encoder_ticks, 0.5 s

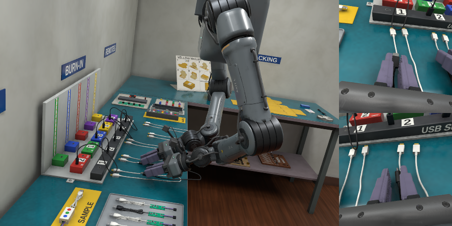R joints -18 14 -73 83 62 -6 -161, 232 -27 16, 86 12 -50, 13 -99 0, 21. L joints -25 27 -69 95 61 -3 -161, 198 104 36, 86 -12 -50, -14 -99 0, 15. Torso joints 589. Base. Camera 148 1174 605, 1 -95 -30, -99 -5 14
1842,2213,1222,2990,2755,1974,211,21,1758,2354,1260,3125,2744,2009,218,15,589,0,0,2048

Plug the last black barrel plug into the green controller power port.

1842,2186,1219,2970,2759,1978,203,21,1758,2354,1260,3125,2744,2009,218,0,589,0,0,2048
